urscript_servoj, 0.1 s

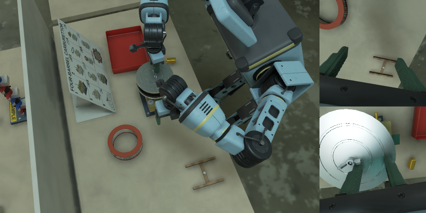R joints 147 18 -104 95 -64 83 68, 480 -41 219, 1 0 -100, 8 -100 0, 42. L joints 138 46 -86 101 106 -104 -33, 492 238 256, 0 0 -100, -100 0 0, 90. Torso joints 372. Base. Camera 664 686 1236, -13 -46 -88, -96 28 -1
servoj([2.5725, 0.3131, -1.8117, 1.6615, -1.1205, 1.4528, 1.1863]) # right
rq_move(158) # right
servoj([2.4026, 0.8074, -1.5061, 1.7684, 1.8485, -1.8099, -0.5720]) # left
rq_move(46) # left
set_torso([0.372])
set_base([0.000, 0.000, 0.0000])

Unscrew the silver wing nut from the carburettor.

servoj([2.5524, 0.2840, -1.8155, 1.5682, -1.1328, 1.4690, 1.1359]) # right
servoj([2.4018, 0.8078, -1.5065, 1.7665, 1.8477, -1.8098, -0.5743]) # left
set_base([0.000, 0.000, -0.0001])
